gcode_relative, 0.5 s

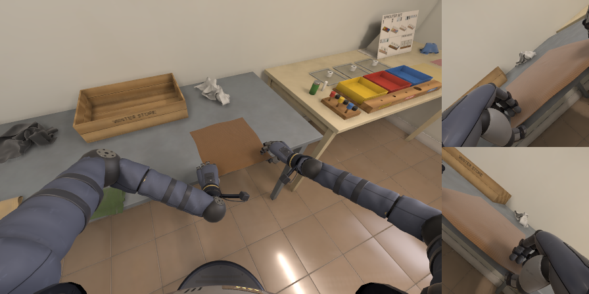R 596 -200 6, 41 27 -87, 73 48 49, 21, tips 15 27 124, 21 63 126, 4 65 125, -12 64 122, -28 67 109. L 498 38 6, 48 8 -87, -86 -14 -49, 23, tips 15 -27 124, 21 -64 126, 4 -65 125, -13 -64 122, -28 -67 110. Base. Head 0 50. Camera 127 0 625, 64 0 -77, 0 -100 0

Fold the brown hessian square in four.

T1 G91 G1 X-5.8 Y-4.0 Z4.6 A3.0 B-4.6 C0.1 S4.4
T1 M100 (thumb) -0.3 7.1 0.1
T1 M100 (index) 0.0 -7.5 0.2
T1 M100 (middle) 0.0 -7.8 0.2
T1 M100 (ring) 0.0 -7.4 0.1
T1 M100 (little) -0.1 -8.6 0.1
T2 G91 G1 X-7.5 Y-1.8 Z5.2 A0.9 B-5.6 C-0.1 S3.5
T2 M100 (thumb) 0.1 -8.6 0.1
T2 M100 (index) 0.0 8.3 0.2
T2 M100 (middle) 0.0 7.7 0.2
T2 M100 (ring) 0.0 7.4 0.1
T2 M100 (little) 0.7 8.9 0.1
